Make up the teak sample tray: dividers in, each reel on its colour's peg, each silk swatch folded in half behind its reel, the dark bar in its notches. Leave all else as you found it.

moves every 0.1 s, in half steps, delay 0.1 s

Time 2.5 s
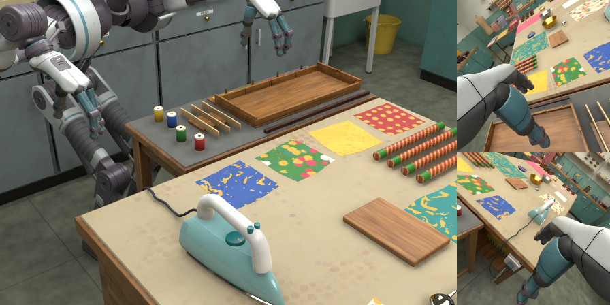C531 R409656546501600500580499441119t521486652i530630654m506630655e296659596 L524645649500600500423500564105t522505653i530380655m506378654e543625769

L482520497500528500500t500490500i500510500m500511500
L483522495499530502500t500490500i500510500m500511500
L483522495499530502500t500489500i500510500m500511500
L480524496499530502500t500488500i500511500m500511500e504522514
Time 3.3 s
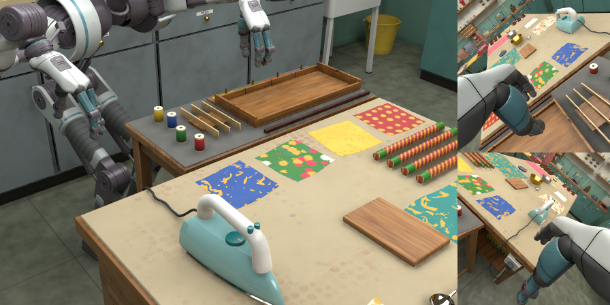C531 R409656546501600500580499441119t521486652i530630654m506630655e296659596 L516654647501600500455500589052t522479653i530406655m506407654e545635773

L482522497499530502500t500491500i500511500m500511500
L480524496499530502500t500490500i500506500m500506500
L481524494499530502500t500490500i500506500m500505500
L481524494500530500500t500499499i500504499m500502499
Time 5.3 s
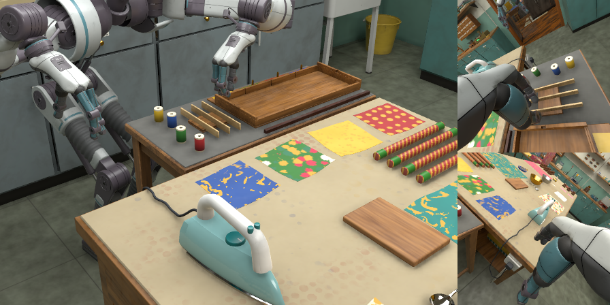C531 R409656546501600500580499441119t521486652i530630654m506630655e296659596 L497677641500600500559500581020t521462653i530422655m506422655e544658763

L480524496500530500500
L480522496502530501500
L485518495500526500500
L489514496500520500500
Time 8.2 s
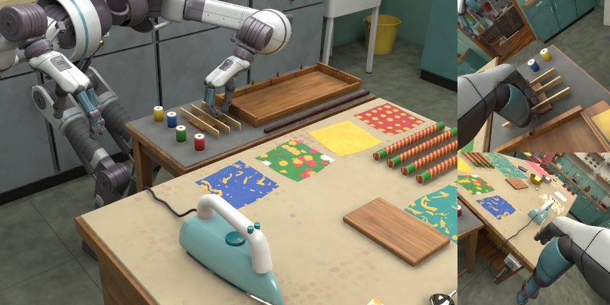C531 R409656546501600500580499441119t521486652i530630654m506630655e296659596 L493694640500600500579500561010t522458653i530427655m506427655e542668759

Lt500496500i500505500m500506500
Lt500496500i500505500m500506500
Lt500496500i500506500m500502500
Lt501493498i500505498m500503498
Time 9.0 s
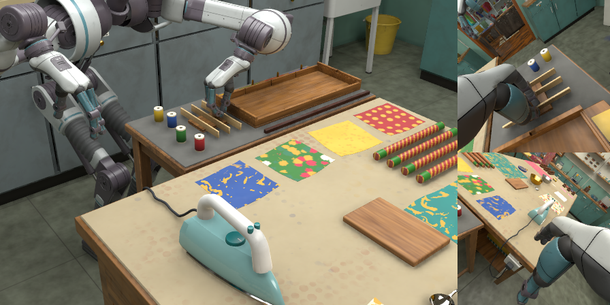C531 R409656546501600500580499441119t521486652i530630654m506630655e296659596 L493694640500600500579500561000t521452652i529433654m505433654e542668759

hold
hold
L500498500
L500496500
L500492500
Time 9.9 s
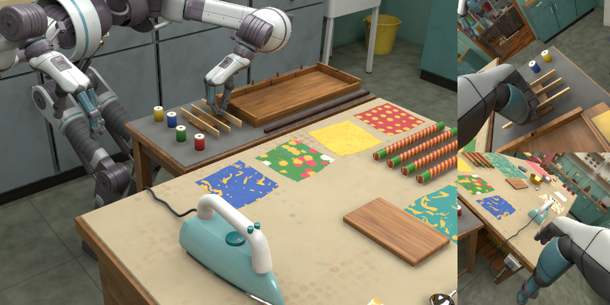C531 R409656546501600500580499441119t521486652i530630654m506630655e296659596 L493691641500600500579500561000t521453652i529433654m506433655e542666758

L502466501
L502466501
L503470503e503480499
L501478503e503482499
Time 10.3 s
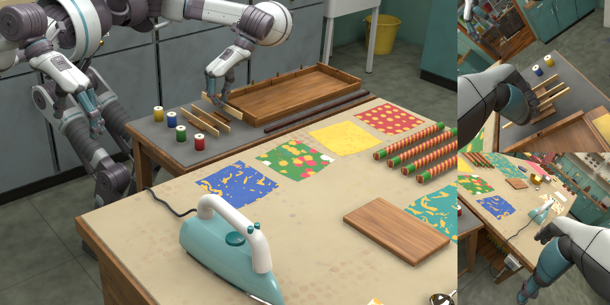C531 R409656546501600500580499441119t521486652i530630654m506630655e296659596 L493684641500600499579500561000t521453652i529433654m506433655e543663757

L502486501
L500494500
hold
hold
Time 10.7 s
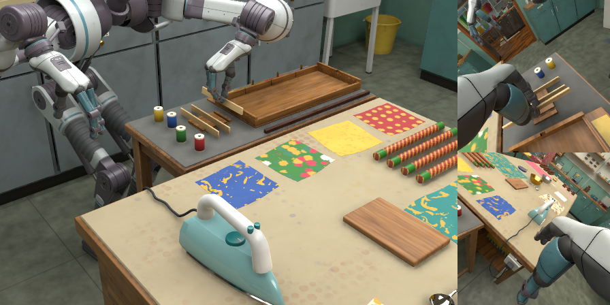C531 R409656546501600500580499441119t521486652i530630654m506630655e296659596 L493681641500600500579500561000t521453652i529433654m506433655e543661757

L509500505
L519498512503500499500
L538496525503500497500
L554494536503502497500
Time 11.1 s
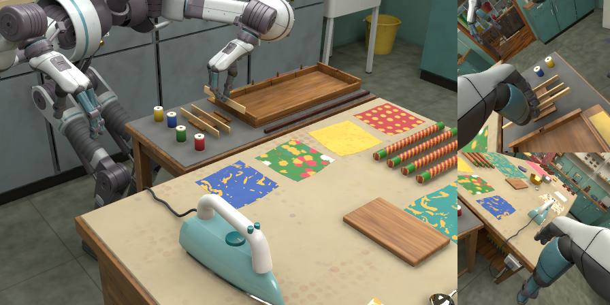C531 R409656546501600500580499441119t521486652i530630654m506630655e296659596 L497681644501600501579499561000t521453652i529433654m506433655e543661760

L569494547505502497500e507488544
L578496552506502495500e507486550
L581498555e506488554
L581500557504500495500
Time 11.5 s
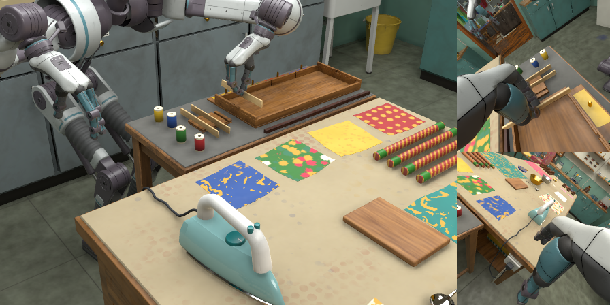C531 R409656546501600500580499441119t521486652i530630654m506630655e296659596 L513680654503600503580496560000t521453652i529433654m506433655e545659770

L580500559
L580500559503502497500
L580502559505502497500e502494549
L580502559e500492546
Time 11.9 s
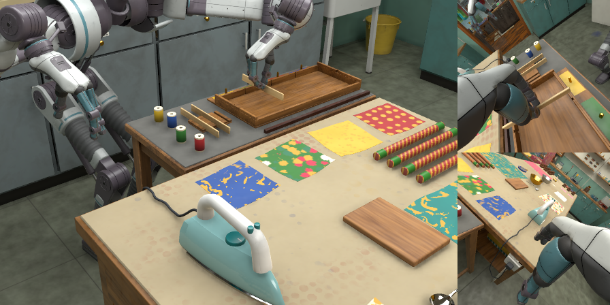C531 R409656546501600500580499441119t521486652i530630654m506630655e296659596 L529680666505600505580493560000t521453652i529433654m506433655e545659781

L578502558503500497500e499492544
L578500558503500497500e498494541
L578500558503500497500e498492539
L580502561503500497500e499490537
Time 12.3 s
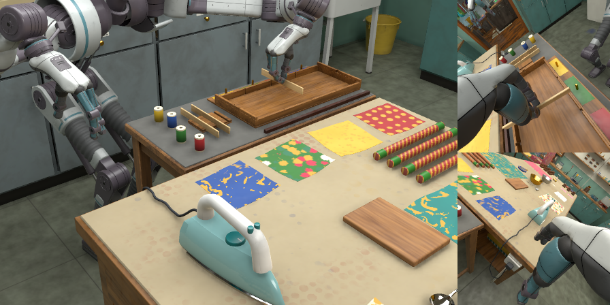C531 R409656546501600500580499441119t521486652i530630654m506630655e296659596 L546680679507600506580491560000t521453652i529433654m506433655e545658791

L580502559503502497500e497490535
L580502559503502497500
L573502554503500497500
L564506549503500497500
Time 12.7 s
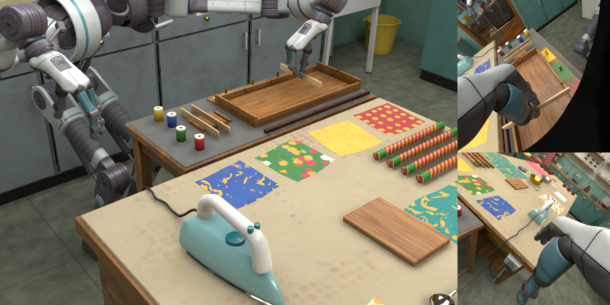C531 R409656546501600500580499441119t521486652i530630654m506630655e296659596 L562681691508599507580489559000t521453652i529433654m506433655e544657797

L551510539
L540516527
L528518519
L519516514
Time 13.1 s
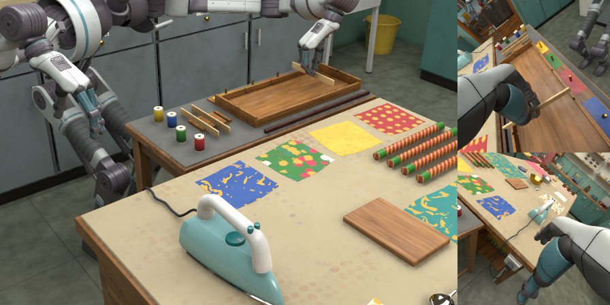C531 R409656546501600500580499441119t521486652i530630654m506630655e296659596 L571684697509599508580488559000t521453652i529433654m506433655e544658800

L510512507e498498508
L505508504
L502502501501500498500
hold
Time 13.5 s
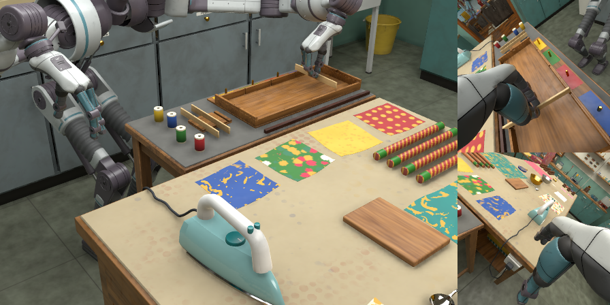C531 R409656546501600500580499441119t521486652i530630654m506630655e296659596 L572686699509599508580488559000t521453652i529433654m506433655e543658801

hold
L500500500
hold
L498502499
L498504499
L498506499
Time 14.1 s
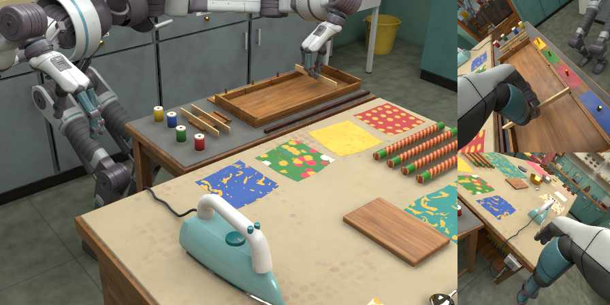C531 R409656546501600500580499441119t521486652i530630654m506630655e296659596 L572686699510599509580487559000t521453652i529433654m506433655e543658801

L498506499499500497500
hold
hold
hold
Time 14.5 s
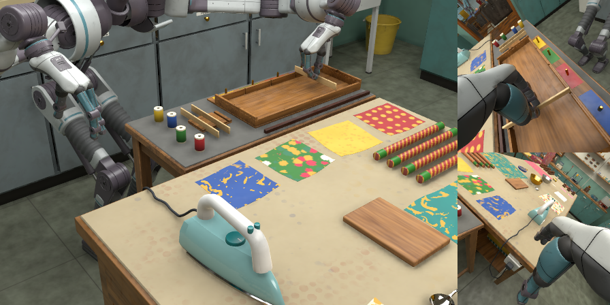C531 R409656546501600500580499441119t521486652i530630654m506630655e296659596 L572687698511599508580487559000t521453652i529433654m506433655e543658801

L500502500
hold
L500504500
L500504500
L500506500
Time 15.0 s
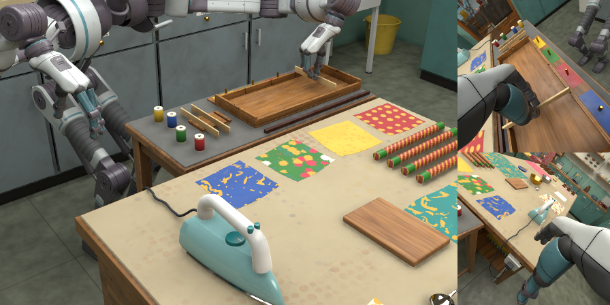C531 R409656546501600500580499441119t521486652i530630654m506630655e296659596 L572687698511599508580487559000t521453652i529433654m506433655e543658802

L500506500
L500508500
L500506500
L500504500
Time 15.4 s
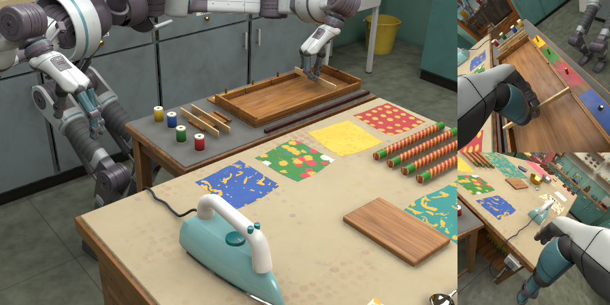C531 R409656546501600500580499441119t521486652i530630654m506630655e296659596 L572689698511599508580487559000t521453652i529433654m506433655e543659802

L500502500
L500502500
hold
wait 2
L501502498
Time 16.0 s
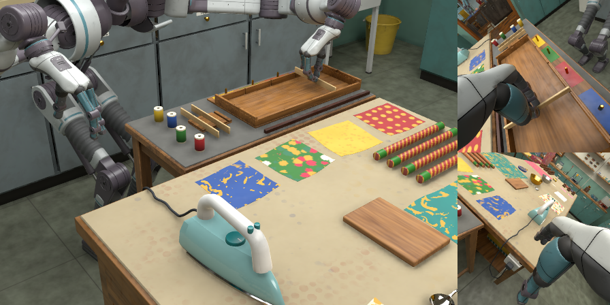C531 R409656546501600500580499441119t521486652i530630654m506630655e296659596 L572689698511599508580487559000t521453652i529433654m506433655e543659802

hold
L500504500498500499500
hold
L500502500496500499500
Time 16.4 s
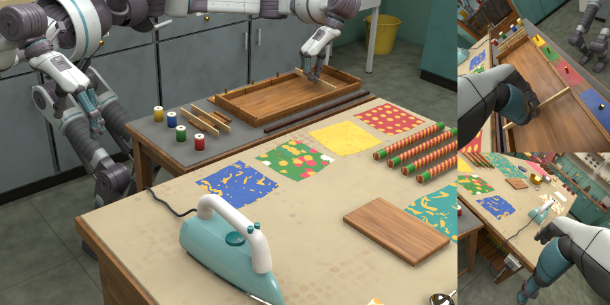C531 R409656546501600500580499441119t521486652i530630654m506630655e296659596 L572690698511599508580487559000t521453652i529433654m506433655e543659802

L500502500
L500504500499500497500
hold
hold
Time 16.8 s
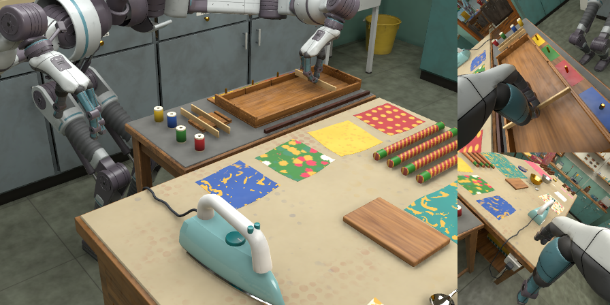C531 R409656546501600500580499441119t521486652i530630654m506630655e296659596 L572690698512599506580487559000t522453652i529433654m506433655e543660803

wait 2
L500502500
L500504500
L500506500
L500506500
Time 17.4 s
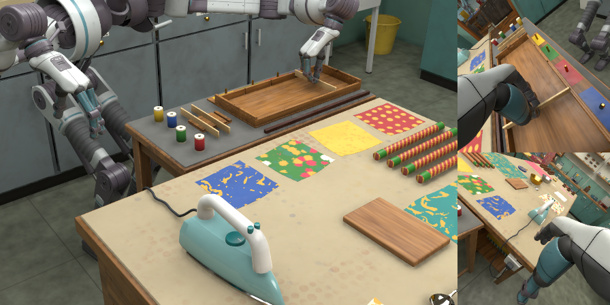C531 R409656546501600500580499441119t521486652i530630654m506630655e296659596 L572691698512599506580486559000t521453652i529433654m506433655e543660803

L500506500
L500506500
L500508500t502480493i500514494m500508496
L500508500
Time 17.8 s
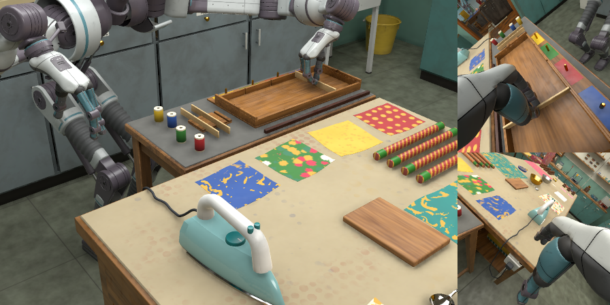C531 R409656546501600500580499441119t521486652i530630654m506630655e296659596 L572692698512599506580486559000t521453652i529433654m506433655e543661803

L500506500
L500504500
hold
hold
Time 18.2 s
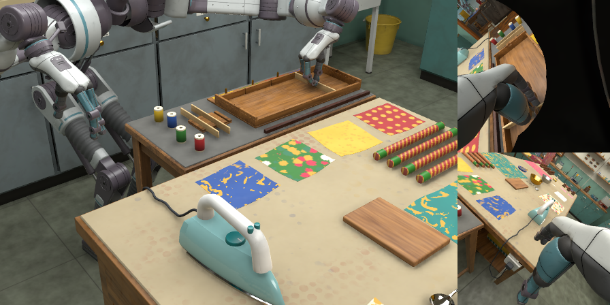C531 R409656546501600500580499441119t521486652i530630654m506630655e296659596 L572693698512599506580486559000t521453653i530434654m505433654e542661803

hold
Lt501489496i500507497m501504498
Lt500501500i500501500m500501500
Li500499500m500499500
hold
Lt500500499i500499500m500499500
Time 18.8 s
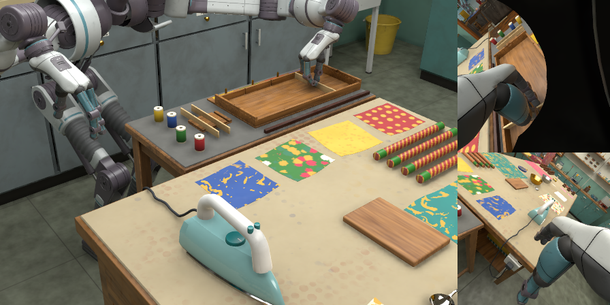C531 R409656546501600500580499441119t521486652i530630654m506630655e296659596 L572693698512599506580486559002t521455653i530432655m505433655e542661803

Lt500501500i500499500m500498500
Lt500505500i500495500m500494500
Lt500509500i500489499m500490499
Lt500507500i500491500m500492500
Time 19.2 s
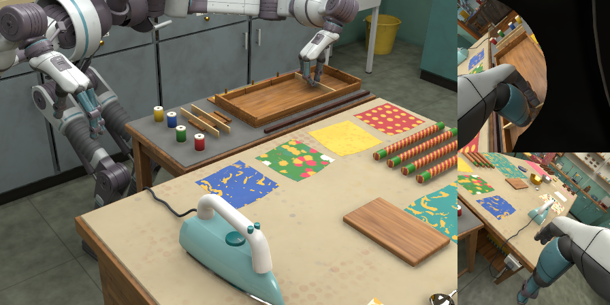C531 R409656546501600500580499441119t521486652i530630654m506630655e296659596 L572693698512599506580486559009t521458653i530429654m505428655e542661803

Lt500503500
hold
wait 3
L500496500
L498488499
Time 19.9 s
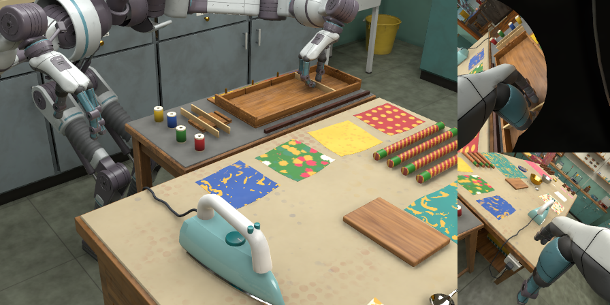C531 R409656546501600500580499441119t521486652i530630654m506630655e296659596 L572693698512599506580486559020t521463653i530421654m505422655e542661803

L499478497
L497468497
L488462492e504480495
L476462484499500502500
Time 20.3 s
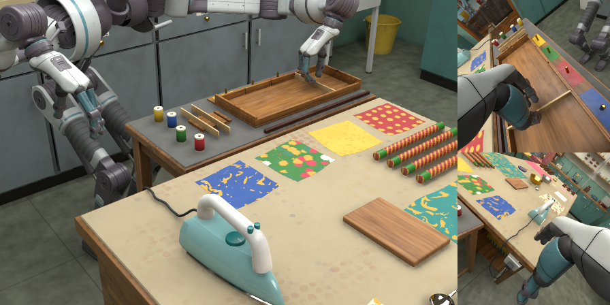C531 R409656546501600500580499441119t521486652i530630654m506630655e296659596 L571687698512599506580487559020t521463653i530421654m505422655e543659802

L459472470
L444482457497500503500
L429490446497500503500e503502476
L420494441498498506500e504500474
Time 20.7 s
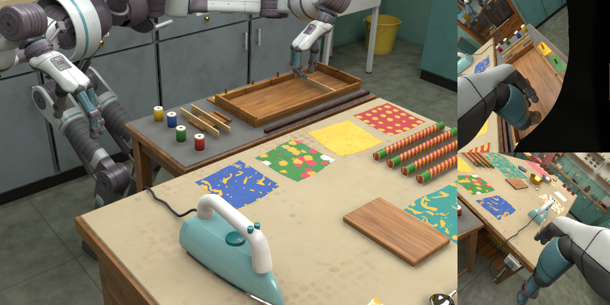C531 R409656546501600500580499441119t521486652i530630654m506630655e296659596 L560683690511599505580489559020t521463653i530421654m505422655e544658799

L416494440498498506500
L417496438496500505500
L419496439496500505500
L416496440496500505500e503504457
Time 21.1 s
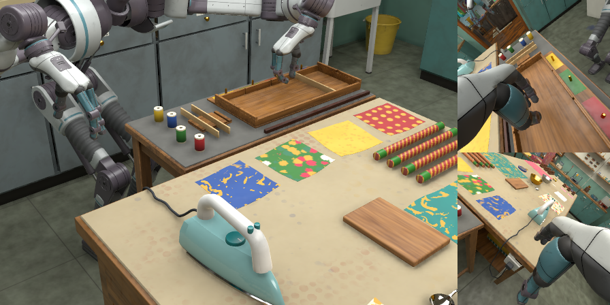C531 R409656546501600500580499441119t521486652i530630654m506630655e296659596 L543681677508600504580492560020t521463653i530421654m505422655e545659791

L416496440496498505500e502502459
L416494440496498505500e502502453
L419496439498500506500e501506450
L419496439496500505500e500504446
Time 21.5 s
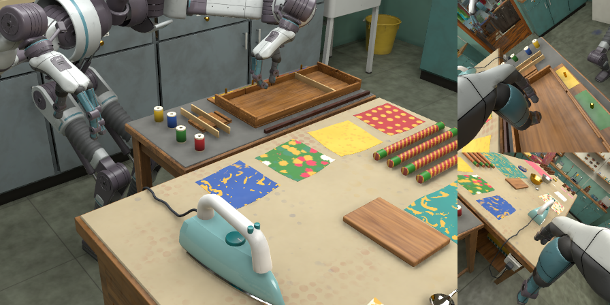C531 R409656546501600500580499441119t521486652i530630654m506630655e296659596 L525680664504600503579495561020t521463653i530421654m505422655e545659781

L417496438496500505500e498506445
L416498440496498505500e496506444
L418500441496498505500e495506442
L418506441e494506439
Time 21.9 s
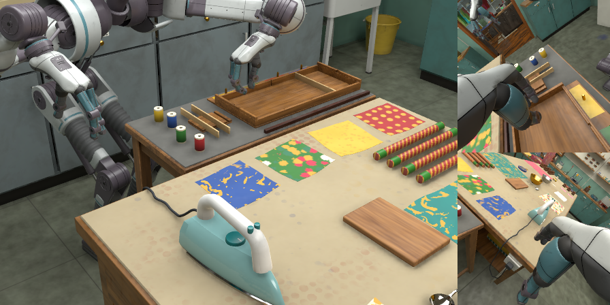C531 R409656546501600500580499441119t521486652i530630654m506630655e296658596 L508680652501600501579498561020t521463653i530421654m505422655e544660769

L418512441497500503500e492508439
L420516441e489508436
L427522446e488512440
L435526452e488510446
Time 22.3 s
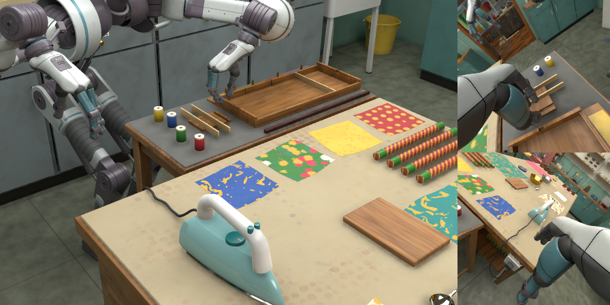C531 R409656546501600500580499441119t521486652i530630654m506630655e296658596 L492683639500600500579500561020t521463653i530421654m505422655e542661756

L452528466
L469528478
L485528489
L495526496
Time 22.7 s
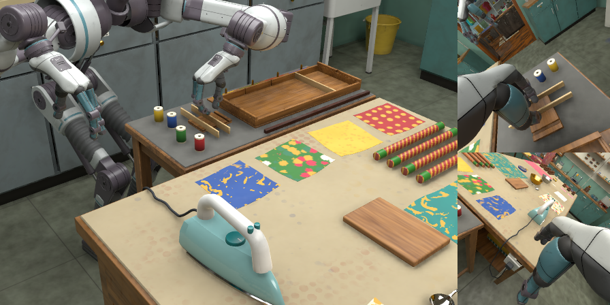C531 R409656546501600500580499441119t521486652i530630654m506630655e296659596 L484689634500600500579500561020t521463653i530421654m505422655e541664750

L498524499
L500522500
L500516500
L500510500
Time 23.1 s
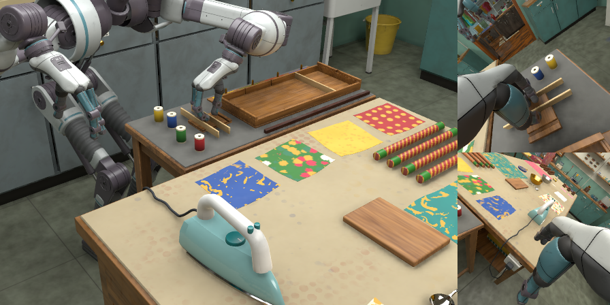C531 R409656546501600500580499441119t521486652i530630654m506630655e296659596 L484693634500600500579500561020t521463653i530421654m505422655e540667750

hold
hold
Lt500498500i500503500m500503500
Lt500496500i500505500m500505500
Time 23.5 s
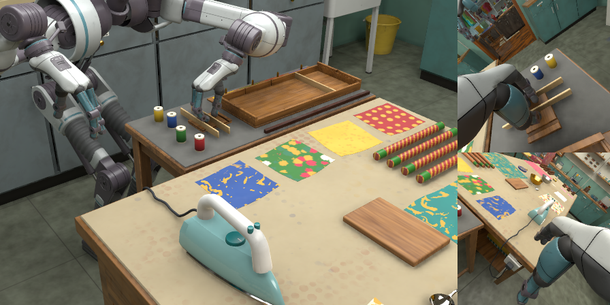C531 R409656546501600500580499441119t521486652i530630654m506630655e296659596 L484693634500600499579501561019t521462653i530422655m505423654e540667751

hold
Lt500497500i500505500m500505500
Lt500497500i500505500m500505500
Lt500497500i500505500m500505500
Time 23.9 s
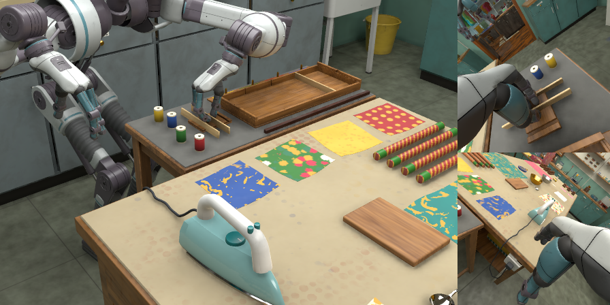C531 R409656546501600500580499441119t521486652i530630654m506630655e296659596 L484694634500600499579500561009t521458653i530428655m505430654e540667750

Lt500497500i500505500m500505500
Lt500497500i500505500m500504500
Lt500496500i500505500m500501500
Lt501493498i500505498m501502499
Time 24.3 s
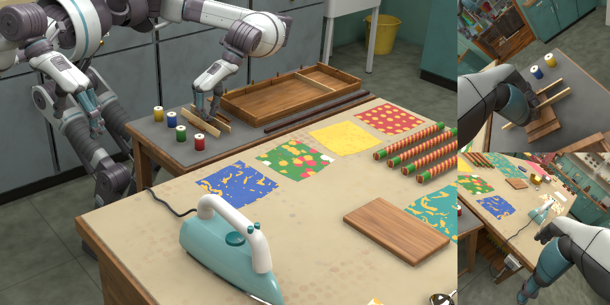C531 R409656546501600500580499441119t521486652i530630654m506630655e296659596 L484694634500600500579500561002t521456653i530433655m505433655e540667750

Lt502485495i499509496m501505497
Lt502478491i499514493m501508496
Lt502479492
Lt502479492i500515494m500509496
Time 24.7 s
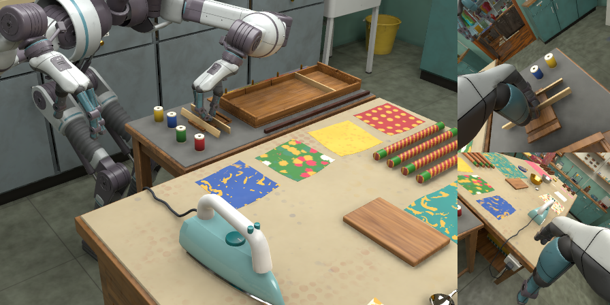C531 R409656546501600500580499441119t521486652i530630654m506630655e296659596 L484694634500600500579500561000t522454652i529434654m506434654e540667750

hold
hold
hold
L500498500
L500496500
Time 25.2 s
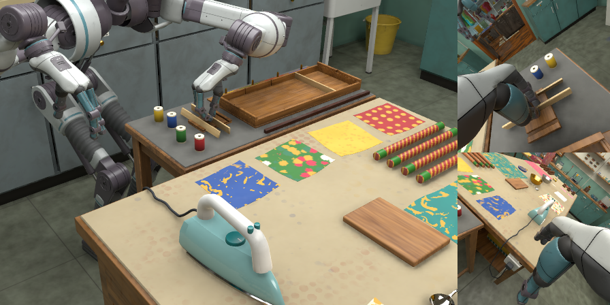C531 R409656546501600500580499441119t521486652i530630654m506630655e296659596 L484694634500600500579500561000t522454652i531434654m505434654e540667750

L500490500
L500486500
L500482500
L502478501
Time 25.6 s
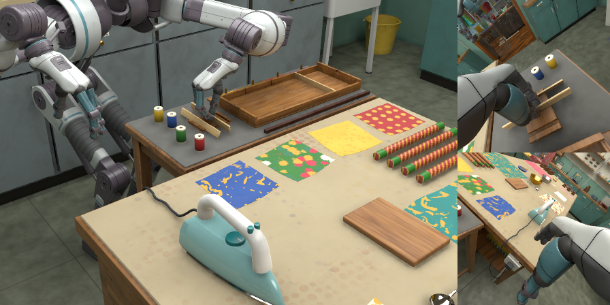C531 R409656546501600500580499441119t521486652i530630654m506630655e296659596 L484692634500600500579500561000t522454652i531434654m505434654e540666750

L502472501
L502466501e502476494
L501466503e503478499
L503468503e503480499
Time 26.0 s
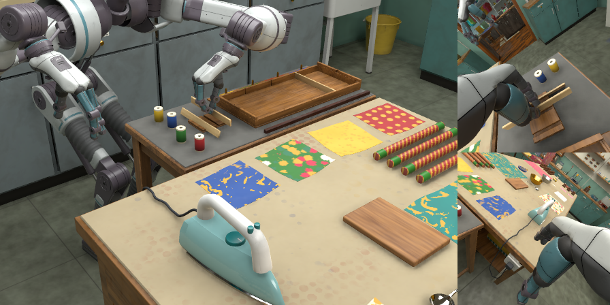C531 R409656546501600500580499441119t521486652i530630654m506630655e296659596 L484685634500600500579500561000t522454652i531434654m505434654e541662749

L503478503e501488498
L502486501e501490498
hold
L500498500
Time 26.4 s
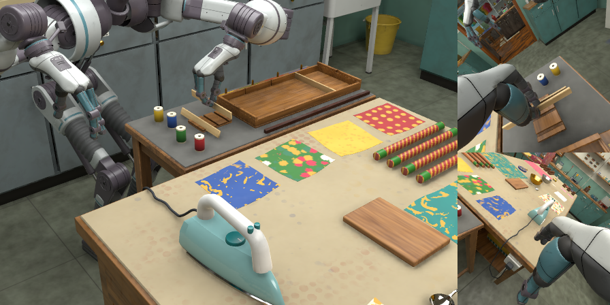C531 R409656546501600500580499441119t521486652i530630654m506630655e296659596 L485681634500600500579500561000t522454652i531434654m505434654e541660749

hold
hold
hold
hold
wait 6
